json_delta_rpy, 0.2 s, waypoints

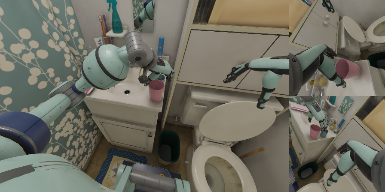R 429 -234 1019, 0 -1 -100, 87 50 -1, 96, tips 15 -12 123, 21 106 124, 4 106 125, -13 107 122. L 506 39 947, 30 17 -94, -50 86 0, 93, tips 14 7 124, 21 -100 125, 4 -100 125, -13 -100 122. Camera 125 17 1263, 66 15 -74, 21 -98 0

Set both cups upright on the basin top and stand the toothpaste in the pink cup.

{"right": {"position": {"x": 0.0, "y": 0.1, "z": 0.0}, "rotation": {"roll": 0.0, "pitch": -0.2, "yaw": -0.3}}, "left": {"position": {"x": 0.5, "y": 0.2, "z": 4.7}, "rotation": {"roll": -0.2, "pitch": 0.5, "yaw": 0.4}, "thumb": {"thumb_x": 0.1, "thumb_y": 0.0, "thumb_z": 0.0}, "index": {"index_x": -0.1, "index_y": 0.1, "index_z": 0.0}, "middle": {"middle_x": 0.1, "middle_y": -0.6, "middle_z": 0.0}, "ring": {"ring_x": 0.1, "ring_y": 0.1, "ring_z": -0.1}}}
